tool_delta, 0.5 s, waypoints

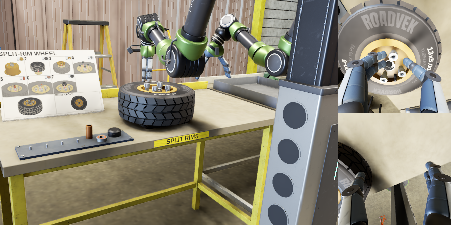R 215 249 1471, 6 100 5, 97 -7 22, 126, tips 0 -75 146, 12 74 147, -12 74 147. L -83 255 1366, 0 100 0, -6 0 100, 36, tips 0 27 146, 12 -26 147, -12 -26 147. Base. Camera 436, 1 29 96, 100 -5 0

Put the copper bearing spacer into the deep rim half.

R500500500t500501501i500500500m500500500 L500497525500500500481t500489500i500509500m500511500 B500500500
